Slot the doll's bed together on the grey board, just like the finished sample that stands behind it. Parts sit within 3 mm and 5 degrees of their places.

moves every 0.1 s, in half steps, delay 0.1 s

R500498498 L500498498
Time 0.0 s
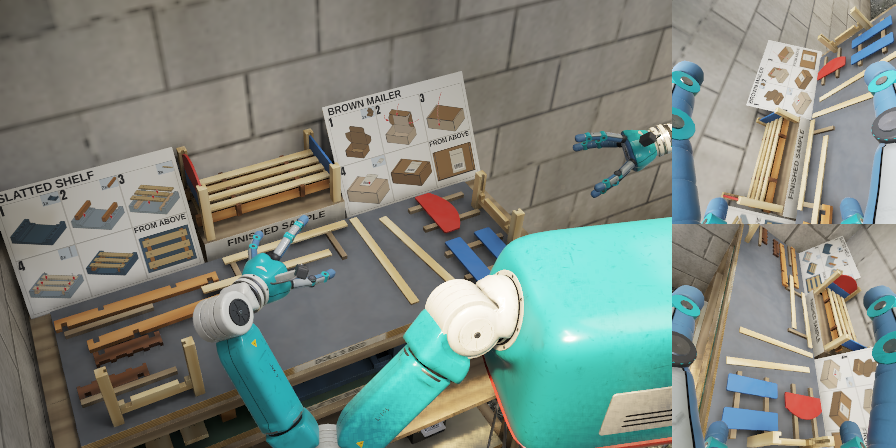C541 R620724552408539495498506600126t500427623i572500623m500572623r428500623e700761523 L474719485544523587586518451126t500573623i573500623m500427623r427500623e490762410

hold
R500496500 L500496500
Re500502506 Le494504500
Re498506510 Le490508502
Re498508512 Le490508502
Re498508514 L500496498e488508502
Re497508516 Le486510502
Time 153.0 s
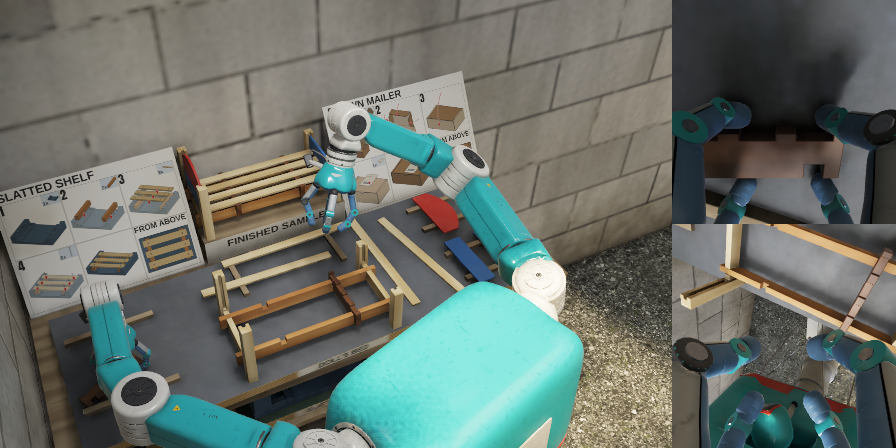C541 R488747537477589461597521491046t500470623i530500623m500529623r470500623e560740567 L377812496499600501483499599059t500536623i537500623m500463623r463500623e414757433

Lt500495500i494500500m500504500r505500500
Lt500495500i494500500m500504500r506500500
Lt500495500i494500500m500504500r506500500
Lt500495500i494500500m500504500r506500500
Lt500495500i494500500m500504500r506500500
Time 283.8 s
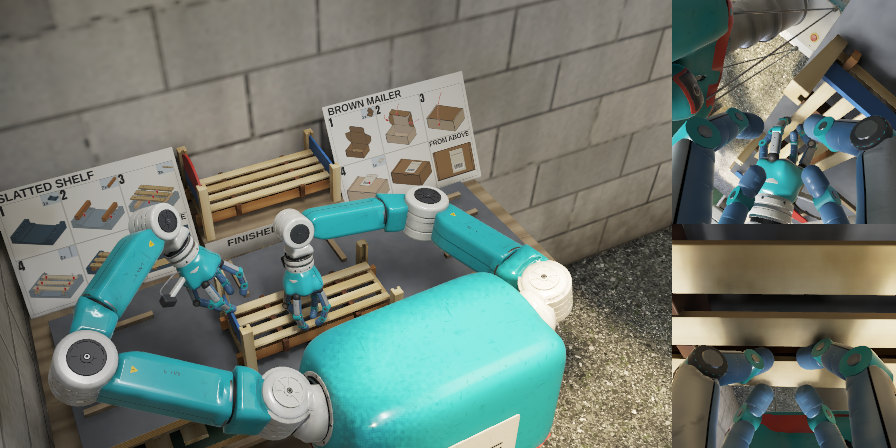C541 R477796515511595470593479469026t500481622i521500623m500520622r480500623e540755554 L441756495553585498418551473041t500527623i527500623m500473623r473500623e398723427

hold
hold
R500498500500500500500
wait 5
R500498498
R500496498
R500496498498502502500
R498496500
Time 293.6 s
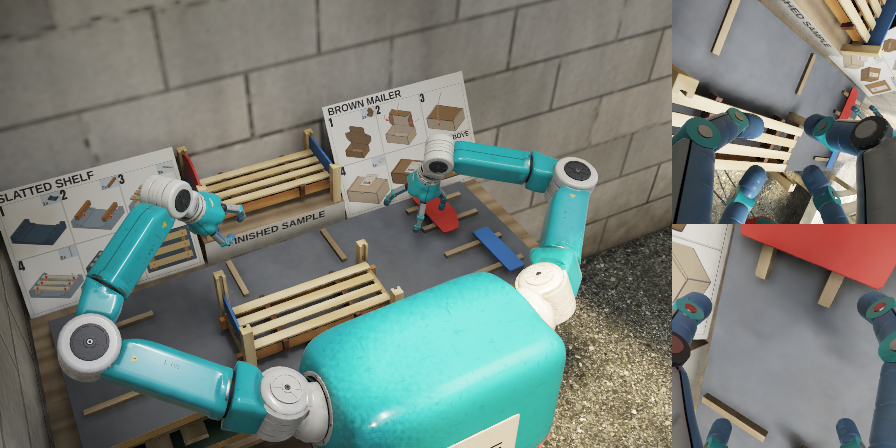C541 R542788603482593533496533406122t500433623i568500623m500568623r432500623e621749568 L436740532534575557472451582041t500527623i527500623m500473623r473500623e397724438

R564514566498534504500 L498492512516516507500
R546510550500526502500 L500496506508508502500
R529504531500516502500 L500496500
R516500513500508500500
R506498502
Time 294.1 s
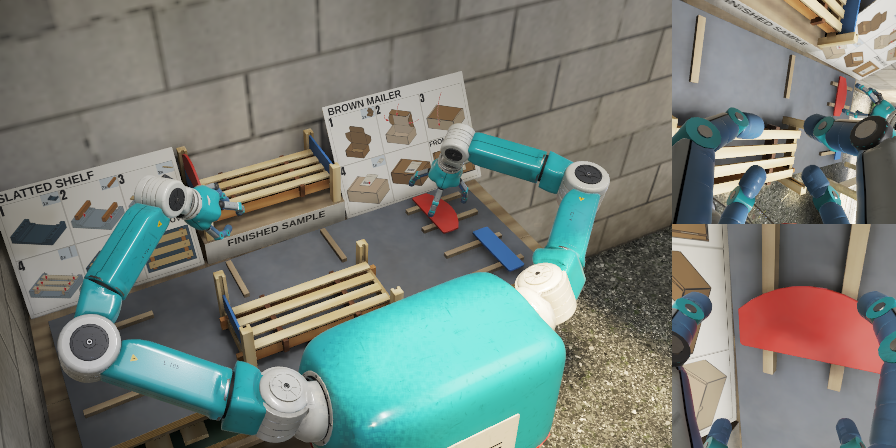C541 R556793619488593536468530410122t500433623i568500623m500568623r432500623e626750565 L435738536538570561487439578041t500527623i527500623m500473623r473500623e397726439

hold
L502498498
R500498500
R498504504494500498500
R496512512484500495500
R491526524472500493500
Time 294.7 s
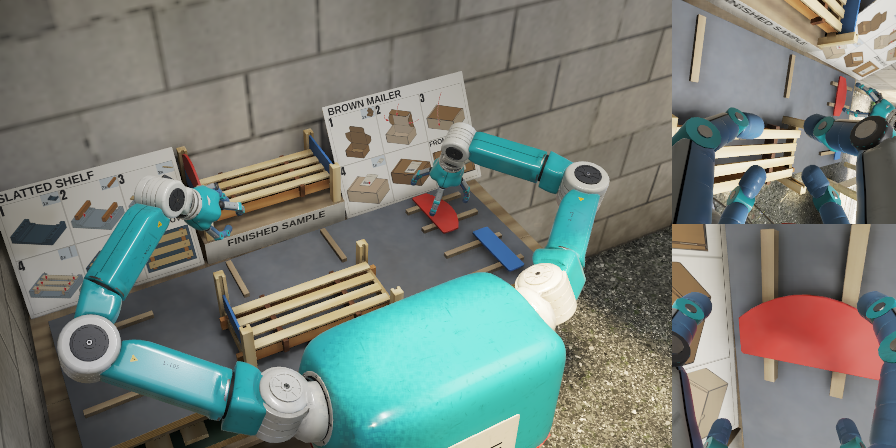C541 R557793620490593534468529410122t500433623i568500623m500568623r432500623e625750566 L435738536538570561486439578041t500527623i527500623m500473623r473500623e396726439

R491536530464500491500
R491544530464500491500
R491548526468500491500
R495546516480500493500
R498536506492500498500
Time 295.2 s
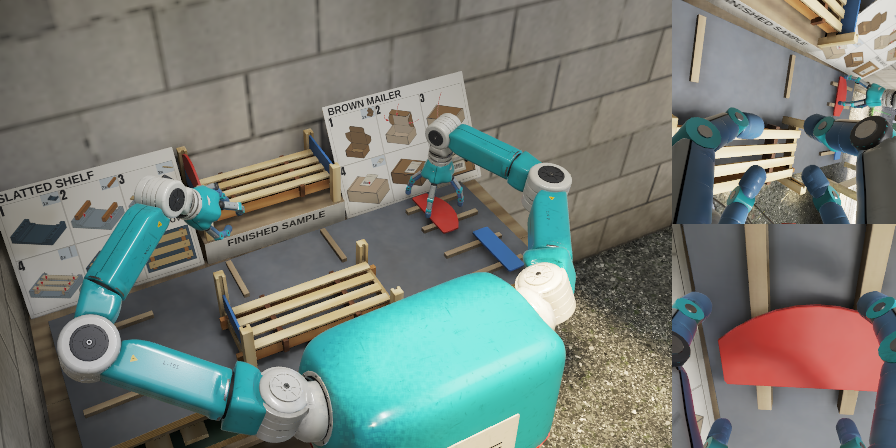C541 R555805627498600505469504405122t500433623i568500623m500568623r432500623e607756572 L435738536537570561486439578041t500527623i527500623m500473623r473500623e396726439

R502526500
R502516500500500500500
hold
hold
hold
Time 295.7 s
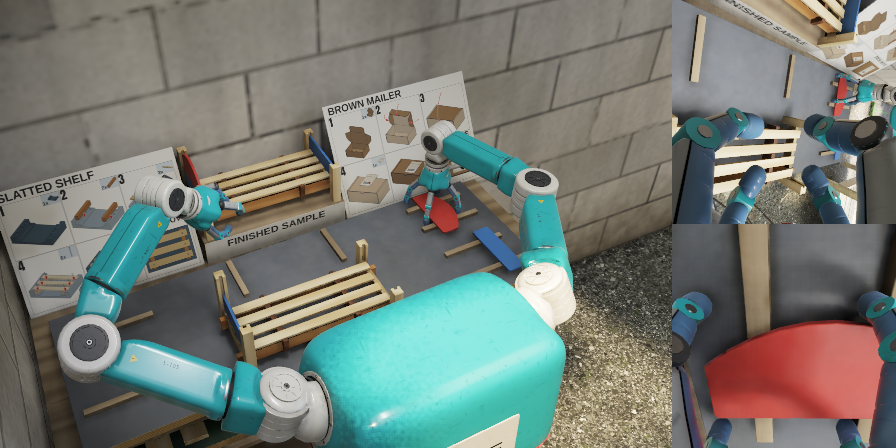C541 R555812628499600500469500405122t500433623i568500623m500568623r432500623e603759573 L435738536538570561486439578041t500527623i527500623m500473623r473500623e396726439

hold
R500498498
R502498496t500504500i495500500m500495500r505500500
R504496494
Rt500504500i495500500m500495500r505500500
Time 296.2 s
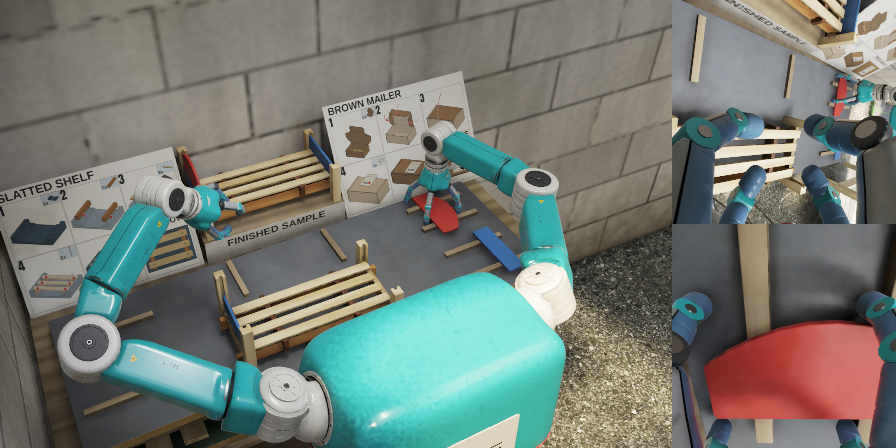C541 R555812628499600501469500405120t500433623i567500623m500567623r433500623e603759573 L435739536538570561486439578041t500527623i527500623m500473623r473500623e397726439

R500496496t500503500i495500500m500495500r505500500
Ri495500500m500495500r505500500
Rt500502500i495500500m500495500r505500500
Rt500502500i495500500m500495500r505500500
Rt500503500i501500500m500500501r505500500
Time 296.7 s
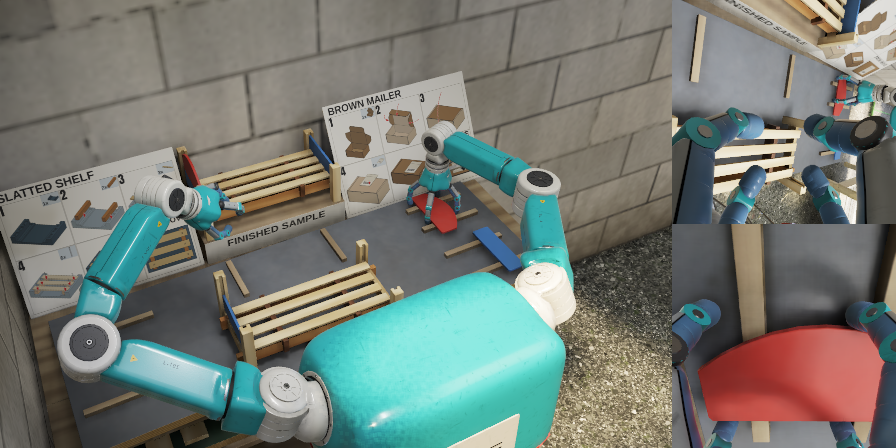C541 R555812627499600501469500405107t500439624i559500623m500559623r441500623e604759573 L435738536538570561486439578041t500527623i527500623m500473623r473500623e397726439

Rt500503499i501500500m500501500r505500500
Rt500504499r505500500
Rt500504500i499500500r505500500
Rt500504500r505500500
Rr505500500
